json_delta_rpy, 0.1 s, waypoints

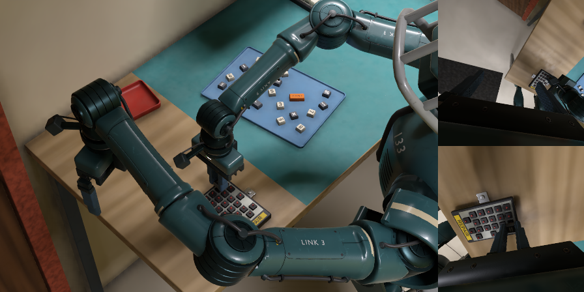R 470 89 50, -1 0 -100, 96 -28 0, 18. L 536 339 307, 0 0 -100, 0 -100 0, 110. Base. Camera 0 896 1340, 31 -54 -78, -88 -48 -2

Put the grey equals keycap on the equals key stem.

{"right": {"position": {"x": 0.0, "y": 0.0, "z": -6.0}, "grip": 0.11}, "left": {"position": {"x": 0.3, "y": 0.4, "z": -1.3}}, "base": {"forward": -0.1, "left": 0.0, "turn_left": 0.0}}
